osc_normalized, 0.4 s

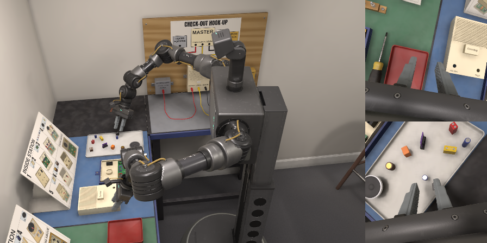R 616 -314 66, 28 42 -86, 83 -55 0, 28. L 547 281 154, 47 6 -88, 13 -99 0, 36. Base. Camera 276 1252 1382, -1 -78 -63, -100 1 0

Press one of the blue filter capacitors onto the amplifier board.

[-0.002, 0.006, 0.004, 0.000, 0.000, 0.000, 0.48, -0.001, 0.005, 0.001, 0.000, 0.000, 0.000, 0.35, 0.000, 0.000, 0.000]
